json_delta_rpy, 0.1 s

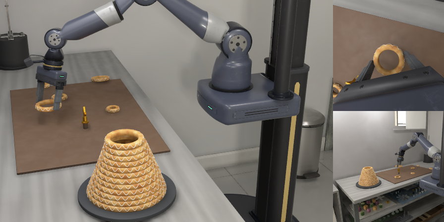R 719 -60 78, 22 13 -97, 51 -86 0, 86. Base. Camera 808 1578 725, -28 -88 -39, -95 30 0

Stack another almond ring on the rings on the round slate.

{"arm": {"position": {"x": -6.1, "y": 21.4, "z": 15.4}, "rotation": {"roll": -0.1, "pitch": 0.0, "yaw": 0.5}, "grip": 0.69}}
